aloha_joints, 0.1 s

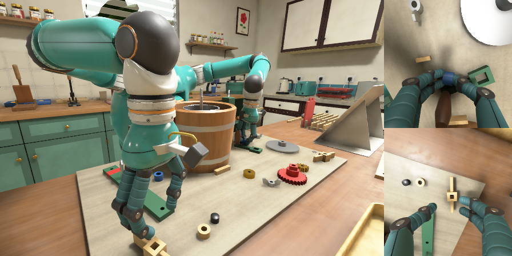R joints 113 71 -89 61 -76 85 -87, 623 -396 95, -1 0 -100, 20 -98 0, 42, tips 0 -30 146, 12 29 147, -12 29 147. L joints 120 62 -98 109 -79 73 46, 466 143 35, -7 2 -100, 92 -39 -7, 10, tips 0 13 145, 12 -14 147, -12 -14 146. Torso joints 387. Base. Camera 825 -518 296, -69 67 -28, 69 72 0
[2.100, 1.076, -1.708, 1.905, -1.385, 1.266, 0.810, 0.08, 0.000, 0.013, 0.145, 0.012, -0.014, 0.147, -0.012, -0.014, 0.146, 1.966, 1.238, -1.546, 1.073, -1.324, 1.490, -1.520, 0.33, 0.000, -0.030, 0.146, 0.012, 0.029, 0.147, -0.012, 0.029, 0.147, 0.387, 0.000, 0.000, 0.000]

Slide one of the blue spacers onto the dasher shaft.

[2.113, 1.092, -1.697, 1.912, -1.373, 1.282, 0.787, 0.00, 0.000, 0.005, 0.141, 0.012, -0.006, 0.144, -0.012, -0.008, 0.145, 1.966, 1.239, -1.546, 1.075, -1.324, 1.490, -1.519, 0.33, 0.000, -0.030, 0.146, 0.012, 0.029, 0.147, -0.012, 0.029, 0.147, 0.387, 0.000, 0.000, 0.000]
